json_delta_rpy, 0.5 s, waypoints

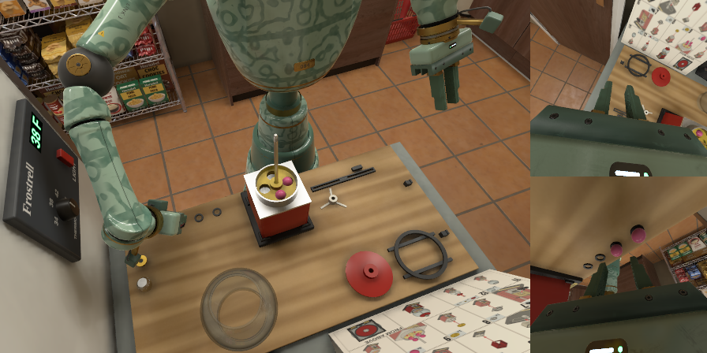R 365 -441 70, -43 26 -87, -51 -86 -1, 41. L 452 167 321, 55 13 -82, 22 -97 0, 24. Base. Camera 787 -321 792, -53 16 -84, 34 94 -4

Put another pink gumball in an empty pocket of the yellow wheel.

{"right": {"position": {"x": -9.4, "y": 7.8, "z": -36.6}, "rotation": {"roll": -0.2, "pitch": -0.3, "yaw": -0.2}}, "left": {"position": {"x": -0.3, "y": 0.4, "z": 0.1}}}
